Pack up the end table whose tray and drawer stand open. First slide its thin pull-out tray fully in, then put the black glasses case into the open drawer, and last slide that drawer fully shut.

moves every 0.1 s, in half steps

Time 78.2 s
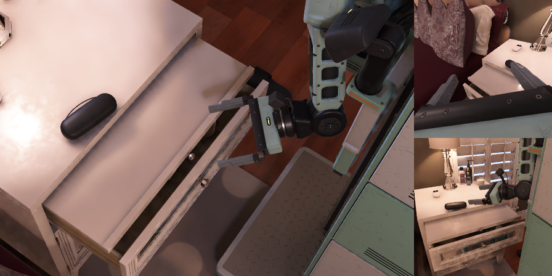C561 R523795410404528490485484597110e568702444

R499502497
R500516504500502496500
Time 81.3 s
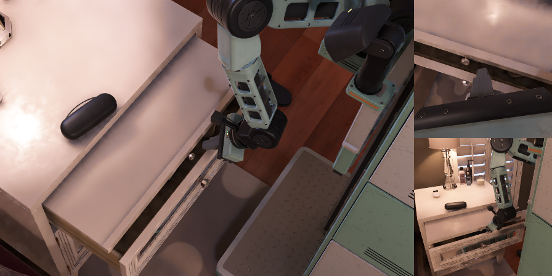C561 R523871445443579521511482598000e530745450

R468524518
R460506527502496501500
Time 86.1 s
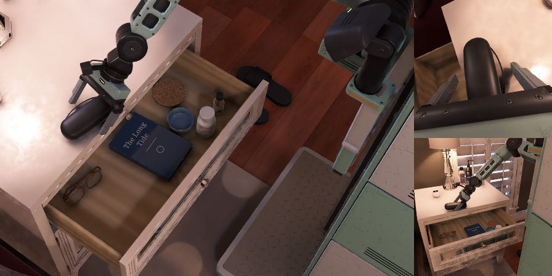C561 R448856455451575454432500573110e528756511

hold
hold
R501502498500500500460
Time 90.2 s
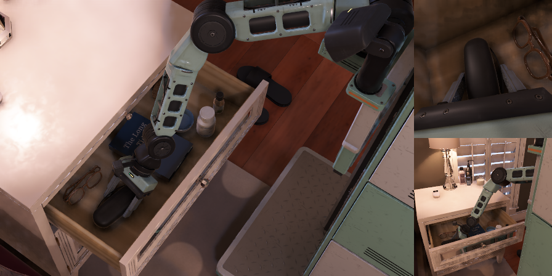C561 R465909419452574454430500572083e522796479

hold
hold
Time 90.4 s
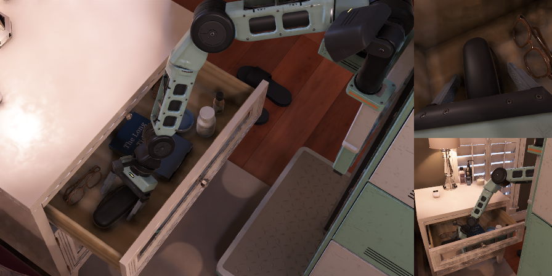C561 R465910420452574453430500572097e522797479

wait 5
R498504499
hold
hold
hold
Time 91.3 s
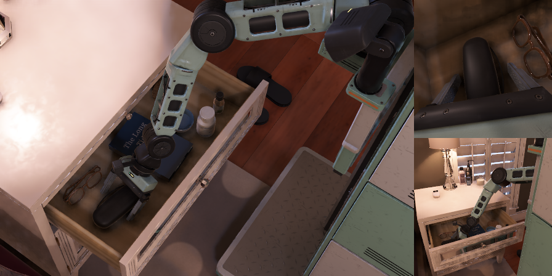C561 R465910420452574453430500572097e522797479

R503478499
R506450501
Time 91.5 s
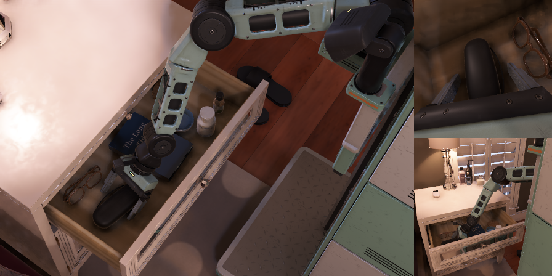C561 R466906420452574453430500572097e522795480

R511420502502502501500
R521406501503504499500
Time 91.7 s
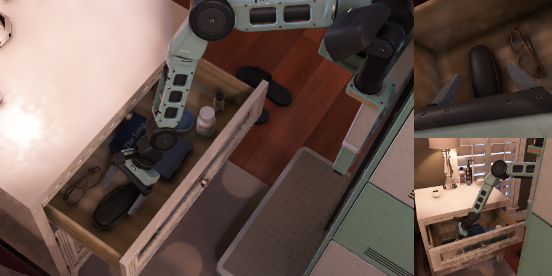C561 R467901420451574454431500572097e520786480

R533396496503506499500e500356504
R543400495503508499473e508362498
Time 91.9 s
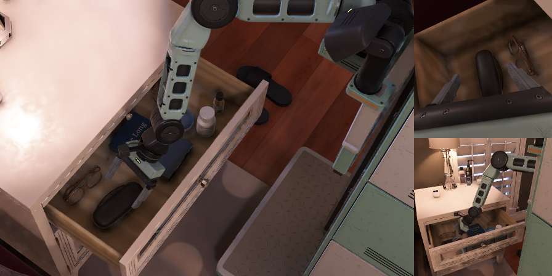C561 R471887420450575456433499574097e520773478

R552404491503512499500e518364485
R560408489504518500460
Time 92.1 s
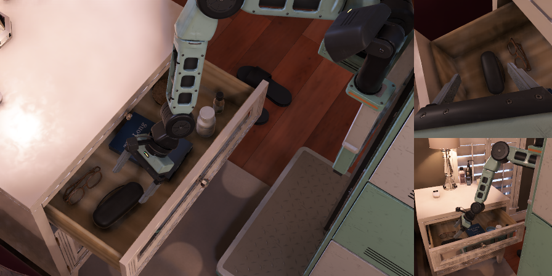C561 R476877420448575459436498577090e521761475

R571418487506522501460
R583428482507526500460
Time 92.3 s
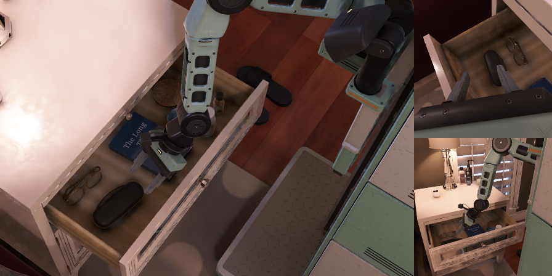C561 R484868418445575465443497582057e525749468

R590444482508530498460
R597456479510534499460e552420426
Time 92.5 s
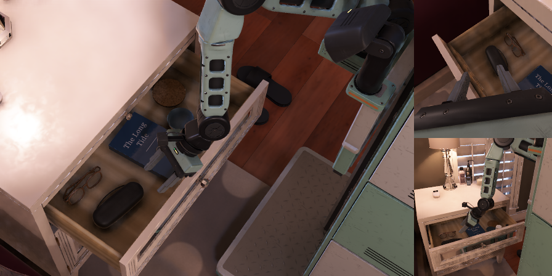C561 R494862417442577473452495588057e529741461

R599476478510536499460e549444418
R601494476510538499460
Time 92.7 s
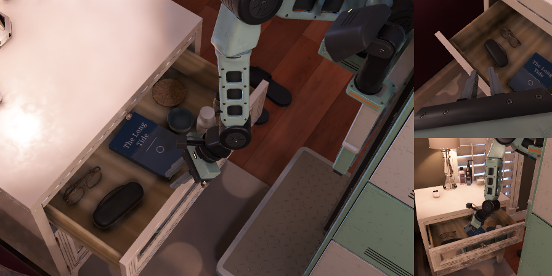C561 R504860415439577482463492593013e534736451

R590522482511540497478
R578544484509538496500
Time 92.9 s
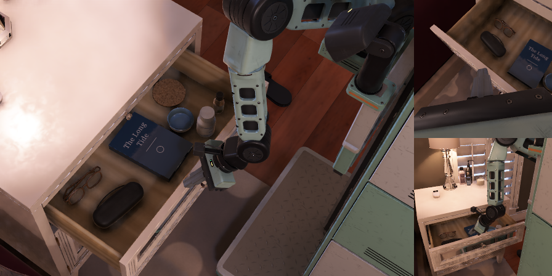C561 R513862414438578494477489597000e538736442

R553564490509536496500
R531574495509532496500e501556456
